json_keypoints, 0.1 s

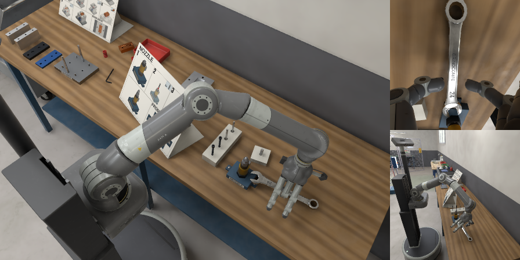R 553 -417 56, -12 4 -99, -95 -28 10, 37, tips 0 -31 157, 30 124 157, 0 29 160, -30 124 157. Base. Camera -120 -546 1237, 43 39 -81, 68 -73 1
{"arm": {"points": [567.3, -421.5, 175.5, 580.1, -408.6, 53.5, 525.9, -424.7, 59.3], "thumb": [0.0, -31.2, 157.4], "index": [30.3, 124.2, 157.3], "middle": [0.0, 28.9, 160.1], "ring": [-30.3, 124.3, 157.2]}, "base": [0.0, 0.0, 0.000]}

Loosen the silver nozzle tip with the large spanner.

{"arm": {"points": [568.8, -425.9, 192.7, 581.1, -412.9, 70.8, 527.4, -428.8, 76.7], "thumb": [0.0, -30.9, 157.5], "index": [30.3, 123.9, 157.5], "middle": [0.0, 29.1, 159.9], "ring": [-30.3, 123.9, 157.4]}, "base": [0.2, 0.0, 0.000]}
